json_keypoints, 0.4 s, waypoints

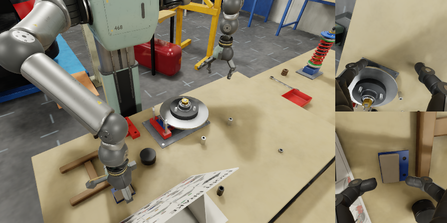R 586 -292 45, -8 0 -100, -100 2 8, 44, tips 0 -32 129, 23 102 129, 0 30 131, -23 103 129. L 374 345 193, 0 2 -100, 91 41 0, 83, tips 0 51 145, 23 -102 129, 0 -49 147, -23 -103 129. Base. Camera 942 -350 707, -61 42 -67, 55 83 1
{"right": {"points": [595.8, -291.7, 164.3, 617.9, -292.7, 42.0, 553.9, -291.2, 47.3], "thumb": [0.0, -31.8, 128.6], "index": [23.0, 102.4, 129.3], "middle": [0.0, 30.1, 130.5], "ring": [-23.0, 102.6, 129.0]}, "left": {"points": [374.3, 342.6, 313.1, 421.0, 365.5, 193.4, 327.0, 323.7, 192.9], "thumb": [0.0, 51.4, 144.8], "index": [23.0, -102.5, 129.1], "middle": [0.0, -49.2, 146.6], "ring": [-23.0, -102.6, 129.2]}, "base": [0.0, 0.0, 0.000]}

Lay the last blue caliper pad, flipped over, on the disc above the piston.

{"right": {"points": [595.9, -290.4, 133.2, 619.0, -292.1, 11.1, 554.8, -290.4, 15.9], "thumb": [0.0, -30.4, 128.6], "index": [23.0, 102.3, 129.4], "middle": [0.0, 29.8, 130.6], "ring": [-23.0, 102.3, 128.4]}, "left": {"points": [374.2, 342.6, 313.5, 421.1, 365.5, 193.8, 326.9, 323.6, 193.3], "thumb": [0.0, 51.2, 144.7], "index": [23.0, -102.6, 129.0], "middle": [0.0, -49.4, 146.9], "ring": [-23.0, -102.9, 129.4]}}
